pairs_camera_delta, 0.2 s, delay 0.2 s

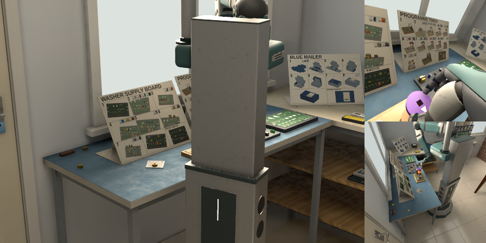R 139 -27 2278, -36 85 38, 28 -29 92, 28, tips 15 16 125, 15 74 125, 6 45 63. Base. Camera 1625, -1 -95 -31

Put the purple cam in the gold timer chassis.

position x=+0 y=+13 z=+4 rotation rx=+0.0 ry=-0.2 rz=+0.0 grip=-15 thumb thumb_x=+1 thumb_y=+11 thumb_z=-1 index index_x=+1 index_y=-10 index_z=-2 middle middle_x=+0 middle_y=+0 middle_z=+0 | base forward=+0 left=+0 turn_left=+0.0
